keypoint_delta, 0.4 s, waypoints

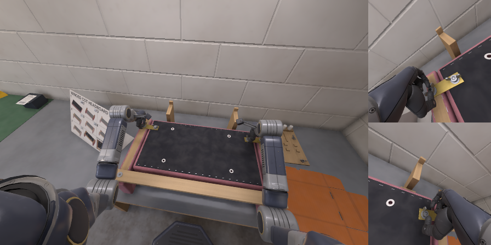R 348 595 424, 0 100 0, 45 0 89, 12, tips 17 28 106, 17 66 107, 6 44 73, -10 40 65, -21 39 59. L -237 606 523, 0 100 1, -10 1 -100, 4, tips 18 -33 106, 19 -59 108, 7 -45 63, -10 -43 56, -22 -42 50. Base. Camera 769, 0 75 67, 100 0 0

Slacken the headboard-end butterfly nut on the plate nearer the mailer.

R500515500503500506498500495t501505499i501494499m500500499r500500499l501500500 L501502500501500503500500494t501496498i501505498m500500500r500500500l500500500 B500500500
